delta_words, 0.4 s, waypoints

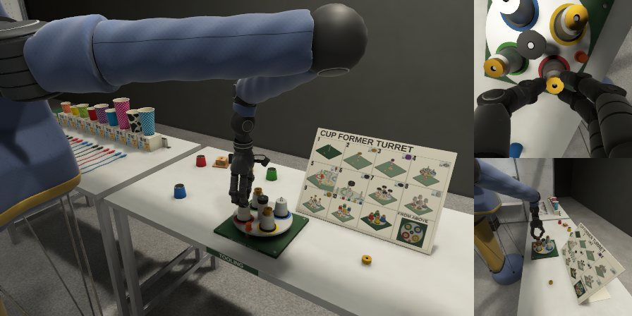R 14 585 991, 0 100 0, -37 0 -93, 17, tips 0 -21 176, 15 19 178, -15 18 178. Base. Camera 710, -1 40 91, 100 2 0

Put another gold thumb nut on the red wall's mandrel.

R right 0 cw 7 close 15t500511496i500490497m500492498 B500500500
